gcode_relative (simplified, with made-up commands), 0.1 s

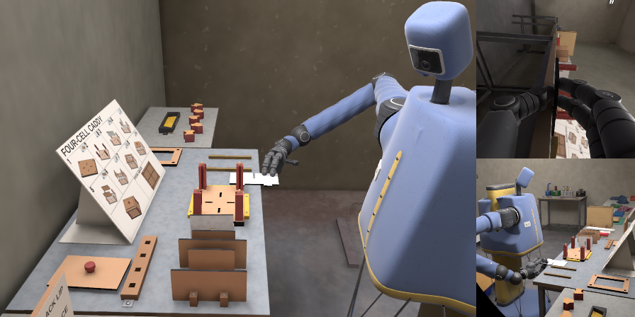R 469 -322 3, 15 99 0, 0 0 100, 0, tips 0 -11 176, 15 11 178, -15 11 178. Base. Camera 392 976 671, 13 -90 -42, -99 -15 1

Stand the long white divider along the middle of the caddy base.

G91 G1 X0.2 Y0.0 Z4.3 A0.0 B0.0 C0.0 S0.4
